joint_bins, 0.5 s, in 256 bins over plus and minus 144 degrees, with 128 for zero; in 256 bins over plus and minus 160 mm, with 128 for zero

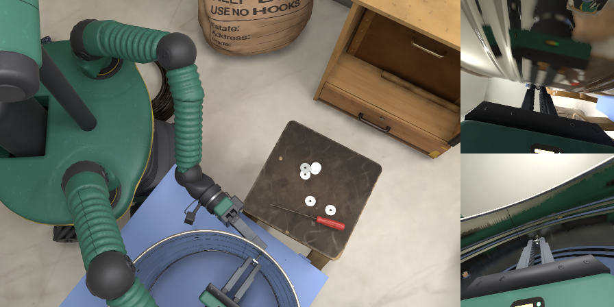R joints 66 50 8 93 70 98 43, 463 -414 802, 65 76 0, 76 -64 -10, 15. L joints -23 58 45 100 3 -60 -130, 486 -371 803, 67 -75 0, 2 3 -100, 13. Torso joints 355. Base. Camera 403 -496 2012, 2 29 -96, 100 -5 0

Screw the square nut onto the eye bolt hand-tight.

125 128 124 128 130 130 182 0 128 128 128 128 128 128 128 1 128 128 128 128
